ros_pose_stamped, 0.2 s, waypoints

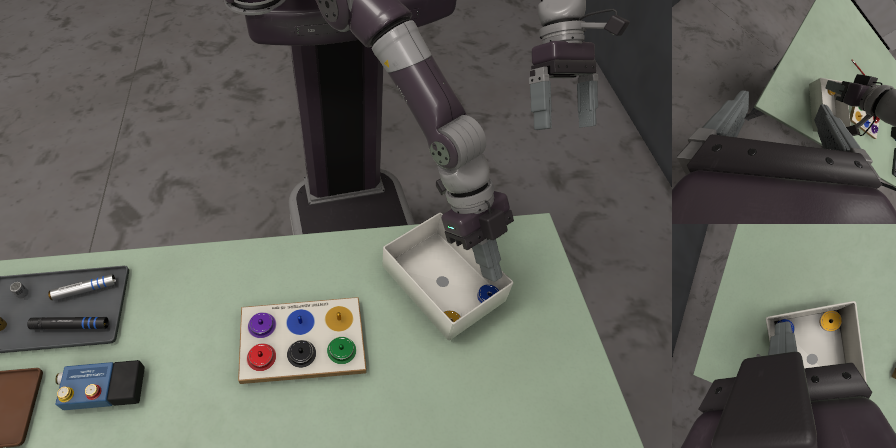R 675 103 928, 49 21 -85, 39 -92 0, 0. L 492 276 1048, 72 -9 -69, 19 -93 32, 94. Camera 1090 -192 1669, -60 7 -79, 18 98 -5
right_pose: {position: {x: 0.6752, y: 0.1032, z: 0.9281}, orientation: {x: -0.941, y: -0.193, z: -0.271, w: 0.055}}
right_gripper: {position: 0.0000}
left_pose: {position: {x: 0.4918, y: 0.2763, z: 1.0481}, orientation: {x: 0.906, y: 0.153, z: 0.380, w: 0.111}}
left_gripper: {position: 0.0940}

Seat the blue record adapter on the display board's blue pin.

right_pose: {position: {x: 0.6800, y: 0.1049, z: 0.8978}, orientation: {x: -0.941, y: -0.191, z: -0.273, w: 0.053}}
right_gripper: {position: 0.0004}
left_pose: {position: {x: 0.4921, y: 0.2762, z: 1.0480}, orientation: {x: 0.906, y: 0.152, z: 0.380, w: 0.111}}
